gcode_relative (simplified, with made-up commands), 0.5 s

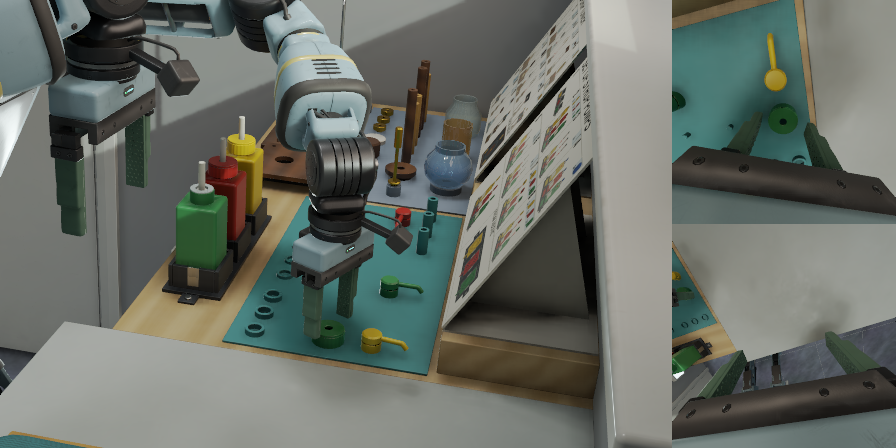R 443 -263 309, 0 0 -100, 0 -100 0, 110. L 576 58 35, 0 0 -100, -33 -95 0, 59. Base. Camera 887 -1062 717, -24 87 -43, 95 30 6

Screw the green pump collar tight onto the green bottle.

T2 G91 G1 X0.1 Y0.1 Z-10.5 A0.0 B0.0 C0.0 S31.2
